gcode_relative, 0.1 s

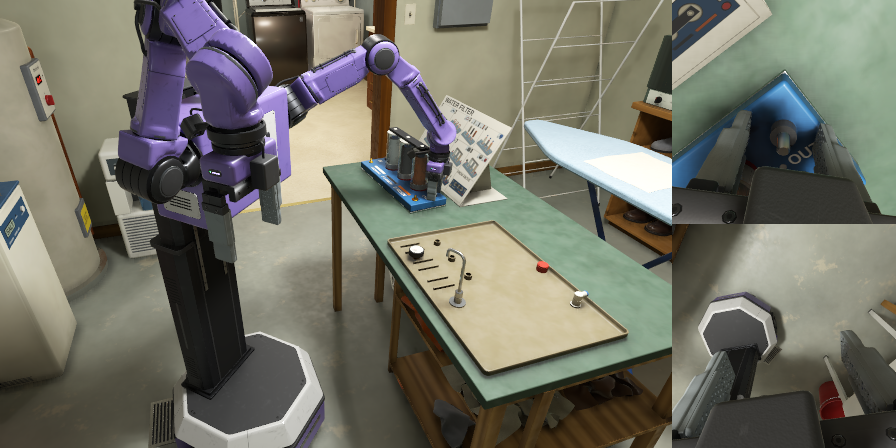R 419 -382 417, 0 0 -100, 0 -100 0, 94. L 448 564 48, 0 0 -100, 0 -100 0, 56. Base. Camera 755 -787 736, -39 77 -51, 89 45 -1

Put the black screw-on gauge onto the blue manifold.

T2 G91 G1 X0.7 Y-5.8 Z17.4 A-0.1 B0.0 C0.8 S55.6
